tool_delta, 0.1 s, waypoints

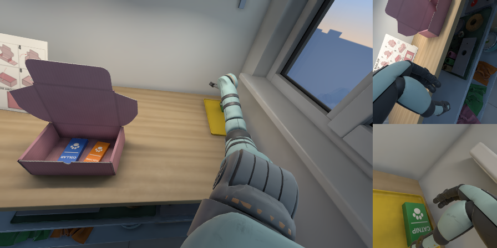R 306 443 734, 8 98 18, 69 -19 70, 74, tips 13 -4 104, 18 82 105, 3 82 105. L -571 359 -128, -23 97 7, -26 1 -97, 27, tips 12 -20 105, 18 -60 105, 4 -60 105. Base. Head -59 37. Camera 1316, 11 66 74, 99 -17 0

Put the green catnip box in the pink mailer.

R498509505496511534499t500500500i500500501m500500500 L500500500500500500501t500499500i500500500m500500500 B500500501 E501500
